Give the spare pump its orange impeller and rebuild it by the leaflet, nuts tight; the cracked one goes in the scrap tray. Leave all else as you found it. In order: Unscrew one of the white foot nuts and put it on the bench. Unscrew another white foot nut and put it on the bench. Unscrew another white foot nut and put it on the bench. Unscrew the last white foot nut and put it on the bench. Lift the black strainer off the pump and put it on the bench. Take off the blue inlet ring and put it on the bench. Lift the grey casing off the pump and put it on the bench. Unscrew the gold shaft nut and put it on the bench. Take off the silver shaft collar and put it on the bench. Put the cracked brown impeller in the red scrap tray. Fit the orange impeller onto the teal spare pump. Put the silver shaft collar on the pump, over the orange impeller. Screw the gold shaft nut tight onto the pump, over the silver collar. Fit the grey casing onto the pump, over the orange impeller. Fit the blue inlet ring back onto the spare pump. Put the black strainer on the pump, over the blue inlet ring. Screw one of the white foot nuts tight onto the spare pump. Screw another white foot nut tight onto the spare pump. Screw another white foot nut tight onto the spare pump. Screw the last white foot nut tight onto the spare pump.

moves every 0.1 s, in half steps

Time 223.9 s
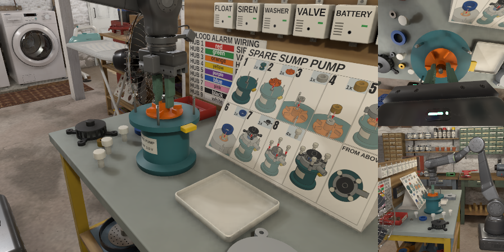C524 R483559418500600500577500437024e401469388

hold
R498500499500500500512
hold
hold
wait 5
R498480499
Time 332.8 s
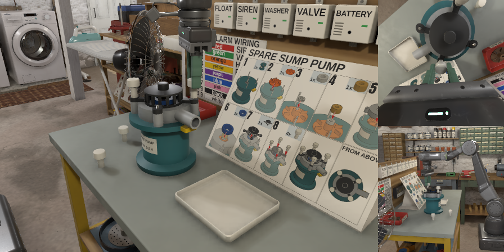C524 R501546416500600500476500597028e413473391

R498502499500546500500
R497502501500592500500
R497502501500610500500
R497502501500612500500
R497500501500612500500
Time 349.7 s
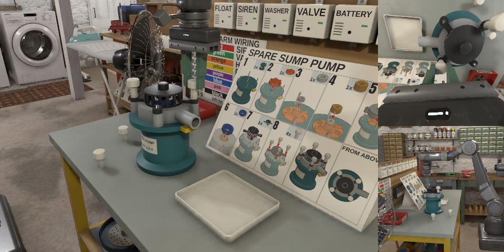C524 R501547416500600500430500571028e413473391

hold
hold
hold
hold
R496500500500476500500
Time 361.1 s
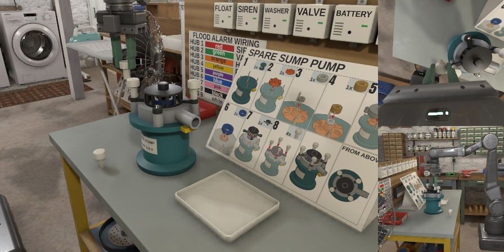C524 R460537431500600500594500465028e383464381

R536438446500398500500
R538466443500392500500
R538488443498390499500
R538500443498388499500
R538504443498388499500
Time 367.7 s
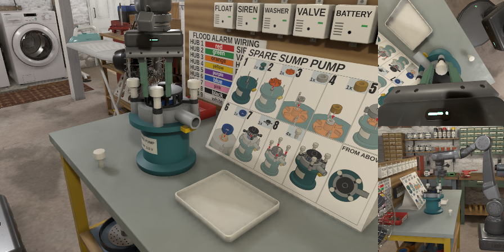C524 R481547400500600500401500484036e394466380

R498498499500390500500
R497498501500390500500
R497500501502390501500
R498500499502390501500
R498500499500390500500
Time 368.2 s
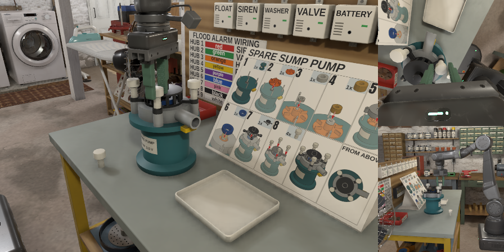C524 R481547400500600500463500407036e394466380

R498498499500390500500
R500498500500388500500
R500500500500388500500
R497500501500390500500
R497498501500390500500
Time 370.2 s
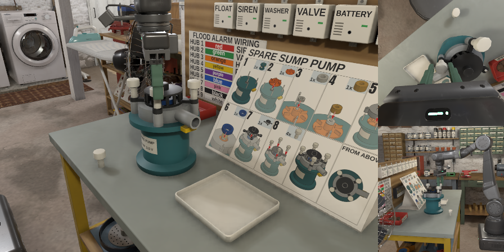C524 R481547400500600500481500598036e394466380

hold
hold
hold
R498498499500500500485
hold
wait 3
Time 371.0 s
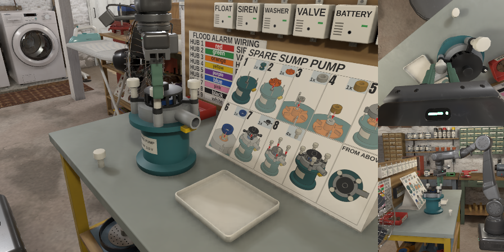C524 R481547400500600500481500598028e394466380

hold
R498500499500524500500
R498500499500568500490
R498500499500600500500
R498500499500610500500
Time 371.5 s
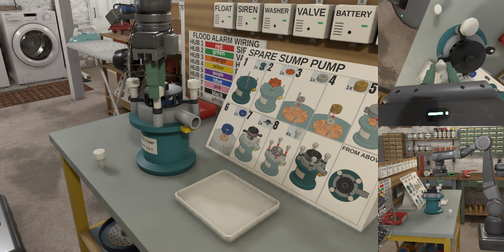C524 R481547400500600500534500594028e394466380

R498500499500610500500
R498498499500610500500
R498498499500610500500
R498498499500610500500
R500498500500610500500
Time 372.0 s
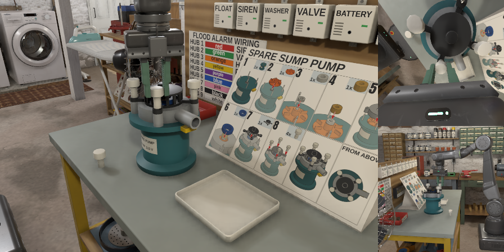C524 R481547400500600500598500519028e393466380

R500498500500612500500
R500498500500612500500
R500498500500610500500
R502498501500610500500
R502498501500610500500
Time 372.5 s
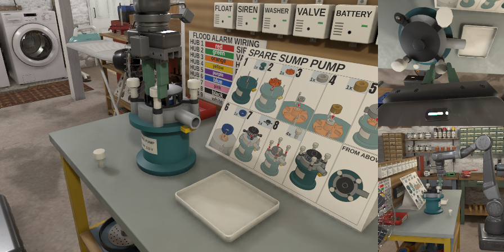C524 R481547400500600500574500432028e393466380

R502498501500610500500
R502498501500610500500
R503498499500610500500
R503498499500612500500
R503498499500612500500
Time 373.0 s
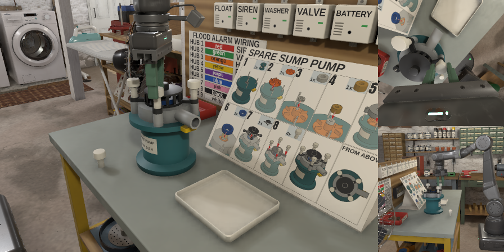C524 R481547400500600500469500405028e393466380

R503498499500610500500
R503498499500610500500
R502498496500610500500
R502498496500610500500
R502498496500610500500
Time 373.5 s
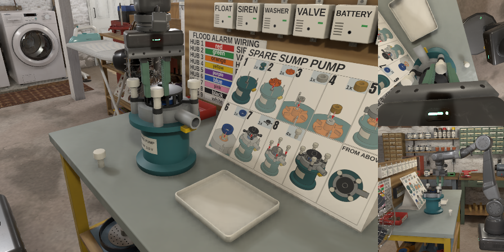C524 R481547400500600500403500477028e393466380

R502498496500612500500
R500498496500612500500
R500498496500610500500
R499498497500610500500
R499498497500586500510
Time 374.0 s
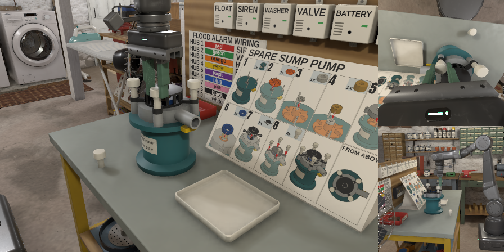C524 R481547400500600500424500565028e393466380

R499498497500542500508
hold
hold
hold
hold
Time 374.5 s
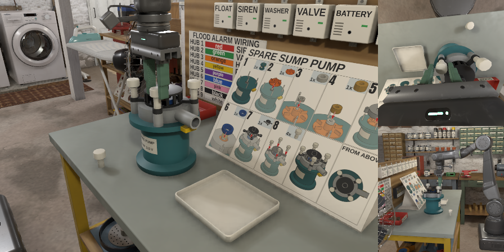C524 R481547400500600500437500578036e393466380

R498498499500476500500
R498498499500432500500
R498498499500400500500
R497500501500390500500
R497500501500390500500
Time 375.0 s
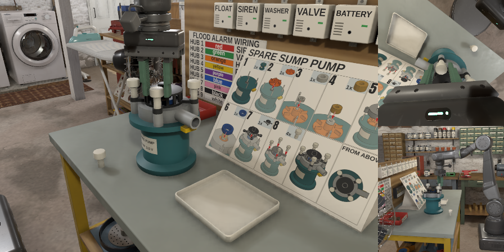C524 R481547400500600500401500515036e393466380

R498500499500390500500
R498498499500390500500
R498498499500390500500
R498498499500390500500
R498500499500388500500
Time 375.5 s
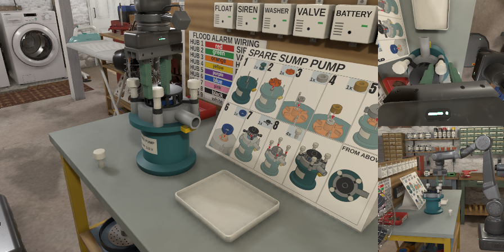C524 R481547400500600500437500423036e394466380

R500500500500388500500
R499500502500390500500
R497498501500390500500
R498498499500390500500
R498498499500390500500
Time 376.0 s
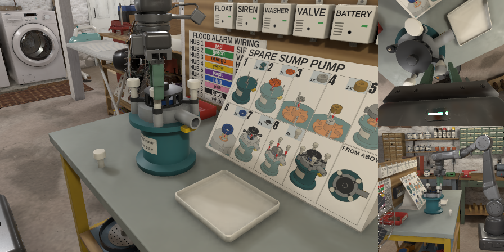C524 R481547400500600500535500406036e394466380

R498500499500390500500
R498500499501390498500
R498498499501390498500
R497498501500390500500
R497498501500390500500
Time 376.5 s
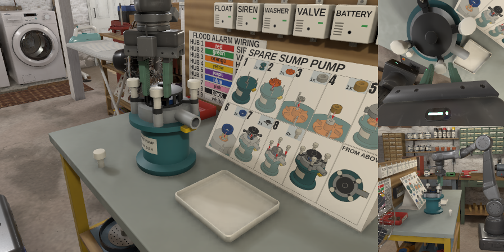C524 R481547400500600500598500482036e394466380

R498500499500390500500
R498500499500390500500
R500500500500390500500
R500498500501388498500
R498498499501388498500
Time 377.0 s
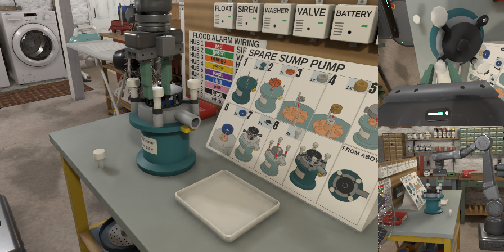C524 R481547400500600500566500575036e394466380

R496498498500390500500
R497498501498390499500
R499500502500390500500
R498500499500414500500
R498500499500458500500
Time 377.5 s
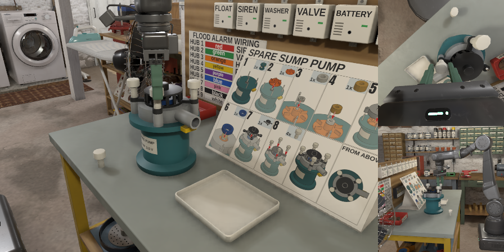C524 R481547400500600500482500598036e394466380

R498498499
hold
hold
R497498501501500498485
hold
hold
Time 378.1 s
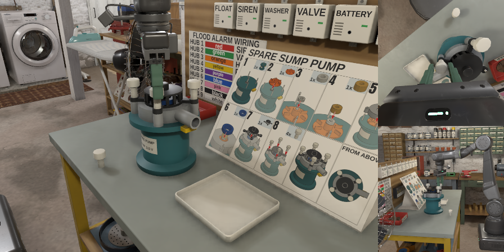C524 R481547400500600500481500598032e393466380

hold
hold
hold
R499500497500526500500
R499500497500570500490
R498500499500600500500
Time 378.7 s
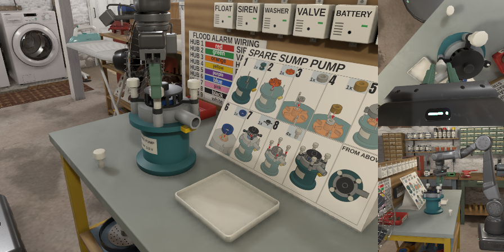C524 R481547400500600500504500600028e393466380

R498500499500610500500
R498500499500610500500
R500500500500610500500
R500500500500610500500
R500500500500610500500
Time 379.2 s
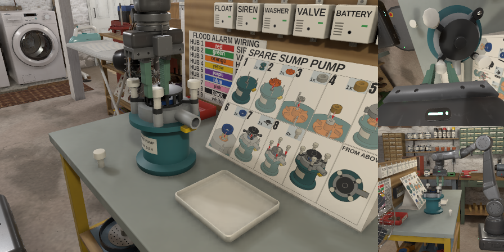C524 R481547400500600500588500548028e393466380

R500500500500610500500
R500500500500612500500
R500500500500612500500
R500500500500610500500
R500500500500610500500
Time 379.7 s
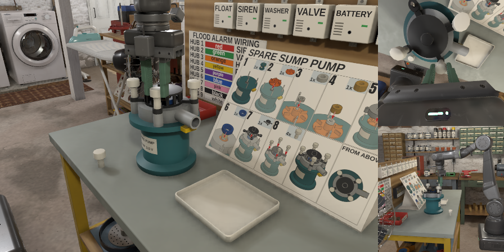C524 R481547400500600500586500449028e394466380

R500500500501610498500
R500500500501610498500
R501500498500610500500
R501500498500610500500
R501500498500612500500
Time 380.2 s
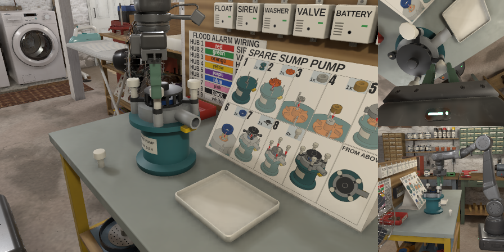C524 R481547400500600500500500400028e394466380

R501500498500612500500
R501500498500610500500
R501498498500610500500
R501498498498610499500
R501498498498610499500
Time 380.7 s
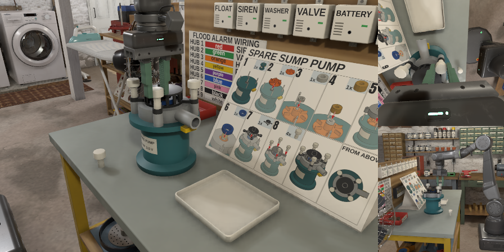C524 R481547400500600500414500449028e394466380

R501498498500612500500
R501498498500612500500
R501498498498610499500
R501498498500610500500
R499498497500610500500
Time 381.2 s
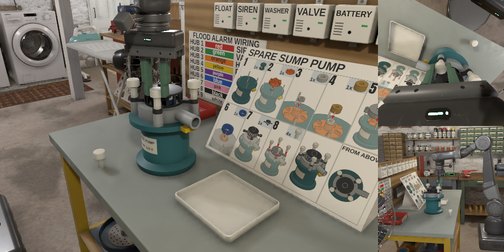C524 R481547400500600500412500548028e393466380

R499498497500586500510
R499498497500542500508
hold
hold
R499500502500474500500
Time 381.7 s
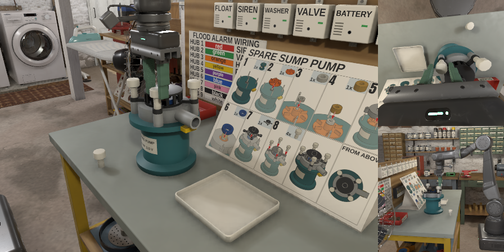C524 R481547400500600500437500578038e393466380

R499500502500430500500
R498498499500400500500
R498498499500390500500
R498498499500388500500
R498500499500388500500
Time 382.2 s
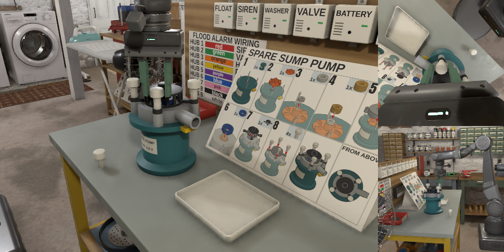C524 R481547400500600500400500503036e394466380

R498500499500388500500
R497498501500388500500
R497498501500388500500
R498498499500388500500
R498500499500388500500
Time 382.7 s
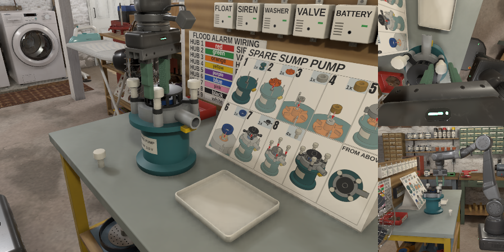C524 R481547400500600500447500415036e394466380

R498500499500388500500
R498500499500414500500
R498498499500458500500
hold
hold
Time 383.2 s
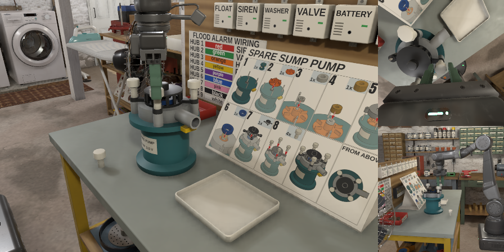C524 R481547400500600500506500400036e394466380

R499500502500502500483
hold
hold
R498498499
hold
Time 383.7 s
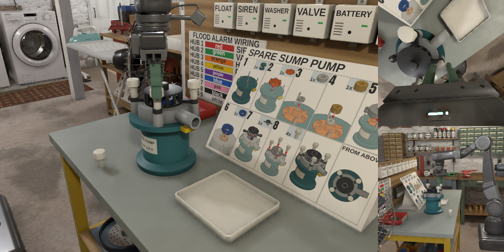C524 R481547400500600500505500400028e394466380

hold
R498498499500522500500
R498498499500564500500
R498498499500594500500
R498498499500602500500
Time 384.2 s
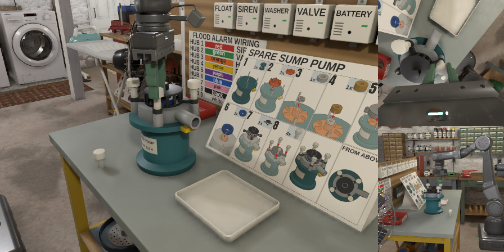C524 R481547400500600500465500406028e394466380

R498498499500604500500
R498498499500604500500
R498498499500604500500
R500498500500604500500
R499498502500604500500
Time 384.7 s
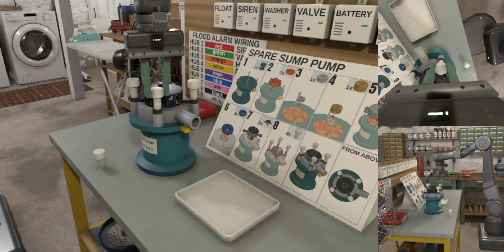C524 R481547400500600500403500476028e393466380

R499498502500604500500
R500498500500604500500
R500498500500606500500
R502498501500594500500
R502498501500570500500
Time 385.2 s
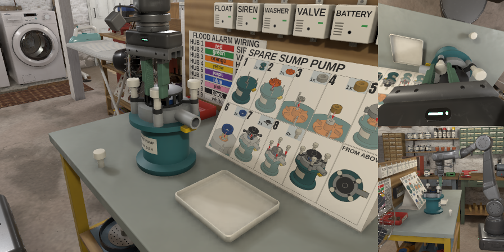C524 R481547400500600500423500564029e393466380

R500498500500544500500
R501498498500522500500
hold
hold
R501498498500504500511
hold
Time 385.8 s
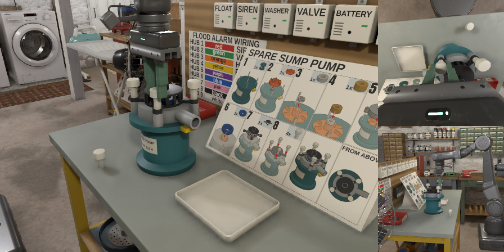C524 R481547400500600500436500577028e394466380

hold
hold
hold
hold
hold
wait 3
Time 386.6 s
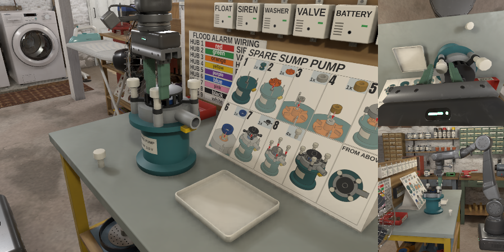C524 R481547400500600500437500578039e394466380

R495500502
hold
R497498501
hold
hold
R498480499
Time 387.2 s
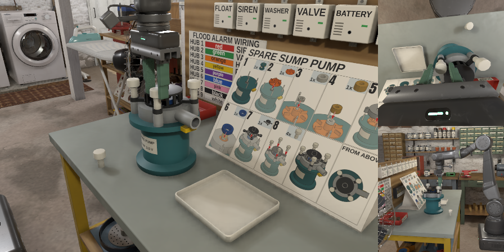C524 R481547400500600500437500578039e394466380

R496460500500494500500
R486456502500474500500
R475464506500448500505
R462478511500420500500
R449490514500400500500
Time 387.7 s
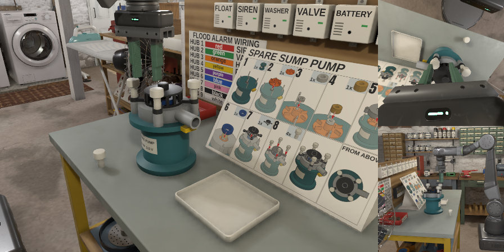C524 R475538402500600500409500541044e388465378

R447496515500392500500
R445500514500388500500
R446502512500386500500
R447502513500386500500
R447510515500386500500
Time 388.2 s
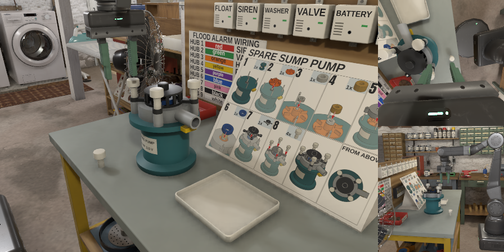C524 R461538405501600500419500441044e376463373

R447524515499386502500
R447548513499390502500
R452574513502396501500
R457600511502410501500
R464616510500424500500
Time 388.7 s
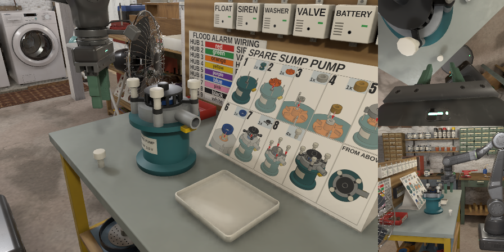C524 R449554409500600500493500400044e371463370

R470618508500436500500
R475608506500444500500
R480582504500458500500
R485554504500472500500
R493526501500486500500
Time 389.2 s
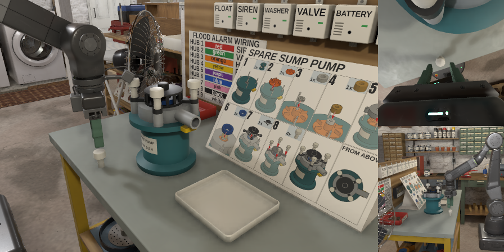C524 R442580410500600500540500408044e378464376

R498506499
hold
hold
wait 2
R500500500
R502500501
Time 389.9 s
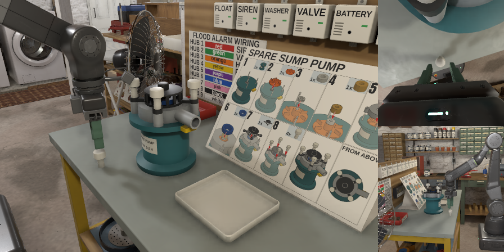C524 R442580410500600500540500409044e379464377

hold
hold
hold
R498512499
R498524499
R497532501
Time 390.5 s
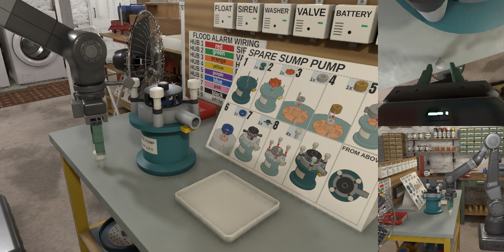C524 R442584410500600500540500409044e381464378

R497532501
R498530499
R500524500
R500514500
hold
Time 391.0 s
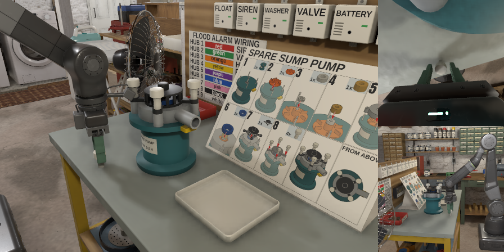C524 R442590410500600500540500409044e385465382

hold
R498498499500500500460
R500498500500500500460
R500500500500500500460
hold
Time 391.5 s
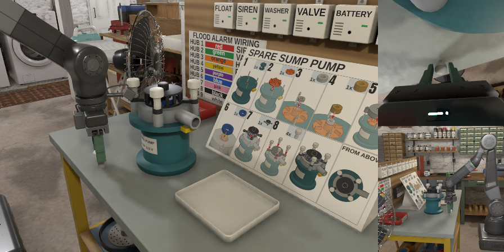C524 R442590410500600500540500409029e385465382

R498500499500500500462
hold
R500498500
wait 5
R500480500500498500500
R502456501500496500500
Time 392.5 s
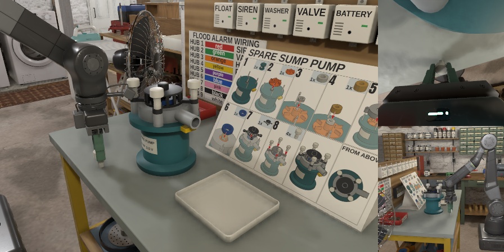C524 R442589411500600500541500409028e384465381

R505432503500486500500
R510416507500476500500
R517396510500464500500
R521380512500454500500
R524372514500446500500
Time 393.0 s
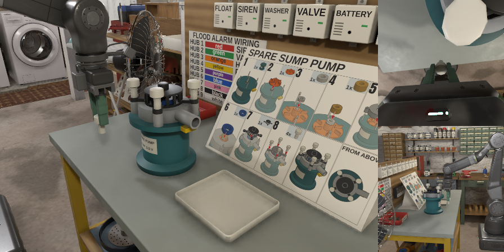C524 R446564413501600500563500423028e374463372

R527372517499442502500
R533374520499434502500
R538384522500424500500
R544418528500408500500
R552454531500394500500
